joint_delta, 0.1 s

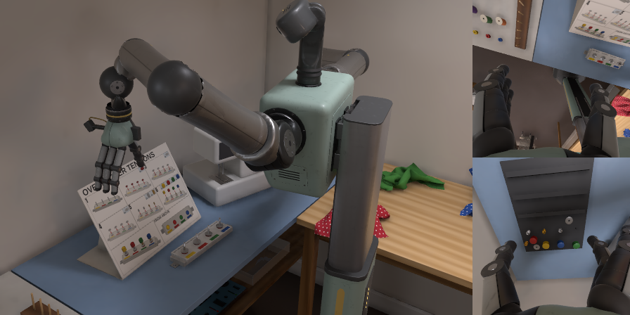R joints 83 99 -94 66 -80 5 -21, 257 -770 172, 0 0 -100, 21 98 0, 120, tips 0 -69 145, 23 103 129, 0 68 147, -23 102 129. L joints 162 53 -141 121 -83 38 -128, 410 338 428, 0 0 -100, 0 -100 0, 126, tips 0 76 145, 23 -74 147, 0 -74 147, -23 -74 147. Torso joints 811. Base. Camera -312 1330 1047, 35 -83 -43, -92 -40 2

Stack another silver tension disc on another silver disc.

R497499493505509503506496t500504500i500501500m500497500r500499501 B500500500
